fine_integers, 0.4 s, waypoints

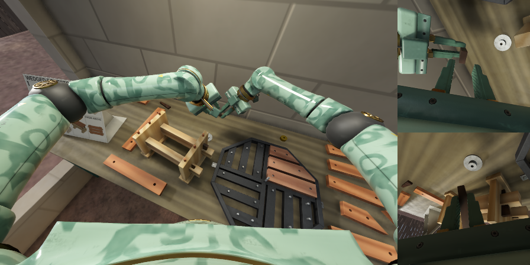R 569 -96 171, -1 56 -83, -82 -48 -31, 14. L 527 -45 240, 42 -43 -80, -25 79 -56, 31. Base. Camera 119 2 616, 61 2 -80, 3 -100 0
56926,-9648,17082,-22996,11899,3845,1423,52678,-4543,24036,-5174,26437,-7509,3079,0,0,0

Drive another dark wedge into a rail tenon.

56893,-9416,17110,-22965,11907,3847,20,52670,-4555,24046,-5177,26436,-7508,3079,5,6,3
